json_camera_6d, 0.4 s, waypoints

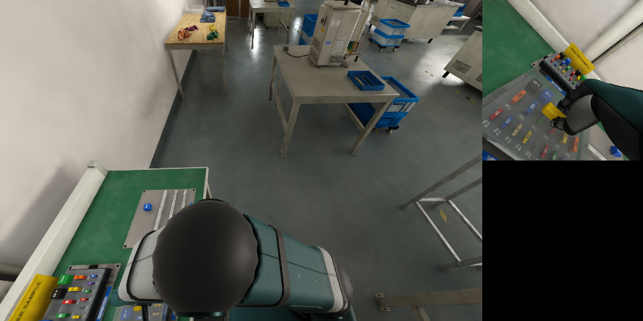R -323 431 565, 1 62 79, -100 3 -2, 9, tips 15 31 125, 22 55 125, 5 56 123. Base. Head 0 50. Camera 1613, 0 -64 -77
{"arm": {"position": [-0.323, 0.431, 0.565], "rotation": [0.037, 0.786, -0.618, -0.999, 0.034, -0.016], "gripper": 0.009, "thumb": [0.015, 0.031, 0.125], "index": [0.022, 0.055, 0.125], "middle": [0.005, 0.056, 0.123]}, "base": [0.000, 0.000, 0.000], "head": [0.001, 0.874]}

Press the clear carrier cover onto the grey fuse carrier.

{"arm": {"position": [-0.323, 0.431, 0.565], "rotation": [0.040, 0.785, -0.619, -0.999, 0.041, -0.012], "gripper": 0.010, "thumb": [0.015, 0.029, 0.125], "index": [0.022, 0.057, 0.125], "middle": [0.005, 0.058, 0.123]}, "base": [0.000, 0.000, 0.000], "head": [-0.001, 0.873]}
